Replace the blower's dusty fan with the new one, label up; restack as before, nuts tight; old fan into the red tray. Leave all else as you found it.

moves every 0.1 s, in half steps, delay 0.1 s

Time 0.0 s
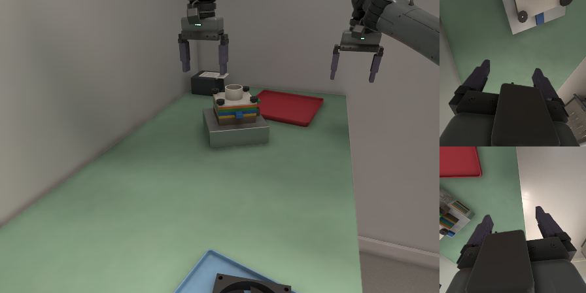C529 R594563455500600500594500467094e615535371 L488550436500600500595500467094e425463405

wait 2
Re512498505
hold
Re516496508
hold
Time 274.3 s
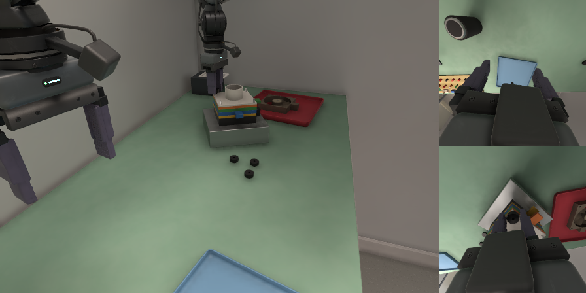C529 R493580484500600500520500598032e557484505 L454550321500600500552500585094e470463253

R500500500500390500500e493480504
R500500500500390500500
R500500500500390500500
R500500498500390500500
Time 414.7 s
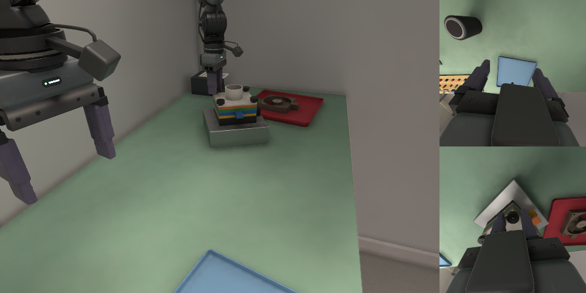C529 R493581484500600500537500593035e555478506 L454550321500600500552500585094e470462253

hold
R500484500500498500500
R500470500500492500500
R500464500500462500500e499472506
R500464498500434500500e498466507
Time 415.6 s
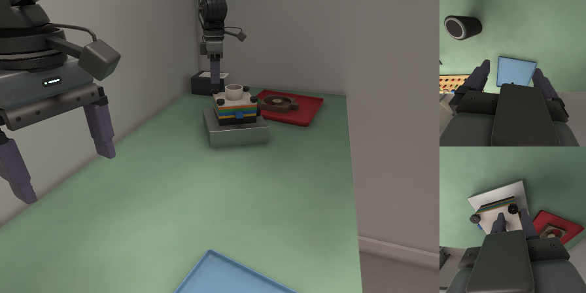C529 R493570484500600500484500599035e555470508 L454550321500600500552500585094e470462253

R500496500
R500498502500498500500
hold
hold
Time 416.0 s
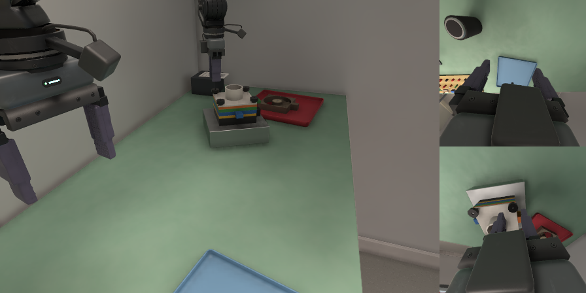C529 R493569484500600500477500597035e555469508 L454550321500600500552500585094e470462253

hold
hold
hold
hold
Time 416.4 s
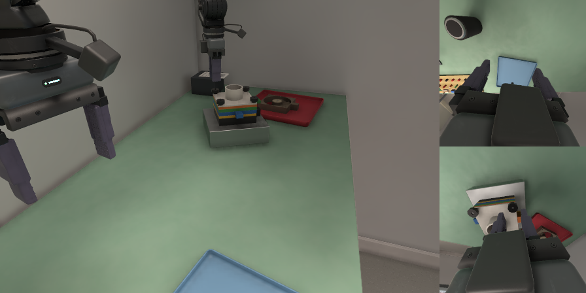C529 R493569484500600500478500597035e555469508 L454550321500600500552500585094e470462253

hold
hold
hold
hold
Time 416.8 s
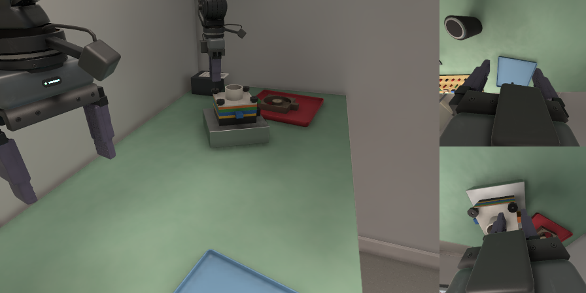C529 R493569484500600500478500597035e555469508 L454550321500600500552500585094e470462253

done
